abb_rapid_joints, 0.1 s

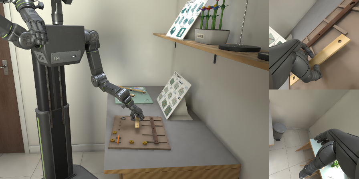R joints -2 122 23 116 -74 62 -140, 454 -307 581, 0 0 -100, 100 0 0, 81, tips 13 -10 103, 18 89 104, 3 90 105, -11 90 102, -24 88 86. L joints -3 12 -10 94 -19 -67 59, 455 279 44, 0 0 -100, -75 -67 0, 11, tips 14 -23 91, 15 -56 91, 6 -38 54, -8 -34 49, -18 -33 44. Torso joints 916. Base. Camera 1264 -676 657, -63 72 -30, 74 67 3
T_ROB_R: MoveAbsJ [-1.7,122.4,23.4,116.2,-74.4,62.3,-140.5], vmax, fine, tool0;
T_ROB_R: g_MoveTo 80.6;
T_ROB_R: Set_thumb [12.5,-10.4,103.3];
T_ROB_R: Set_index [17.7,89.0,104.3];
T_ROB_R: Set_middle [3.3,89.6,105.3];
T_ROB_R: Set_ring [-10.5,89.9,102.2];
T_ROB_R: Set_little [-23.7,87.8,85.8];
T_ROB_L: MoveAbsJ [-2.5,12.0,-9.6,93.7,-19.4,-67.2,58.5], vmax, fine, tool0;
T_ROB_L: g_MoveTo 10.8;
T_ROB_L: Set_thumb [14.5,-23.2,90.6];
T_ROB_L: Set_index [14.9,-55.6,91.5];
T_ROB_L: Set_middle [5.6,-37.6,53.6];
T_ROB_L: Set_ring [-8.4,-33.8,48.9];
T_ROB_L: Set_little [-17.8,-33.4,44.4];
Set_torso [916.0];
Set_base [0.0,0.0,0.0];

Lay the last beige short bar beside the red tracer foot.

T_ROB_R: MoveAbsJ [-1.6,122.4,23.3,116.3,-74.4,62.3,-140.4], vmax, fine, tool0;
T_ROB_L: MoveAbsJ [-2.7,12.2,-9.4,95.9,-18.9,-69.1,57.7], vmax, fine, tool0;
T_ROB_L: g_MoveTo 0.0;
T_ROB_L: Set_thumb [14.7,-27.2,89.4];
T_ROB_L: Set_index [15.5,-51.6,90.2];
T_ROB_L: Set_middle [5.6,-37.8,53.3];
T_ROB_L: Set_ring [-7.9,-34.7,48.6];
T_ROB_L: Set_little [-17.4,-33.6,44.4];
Set_base [-0.2,-0.1,0.0];
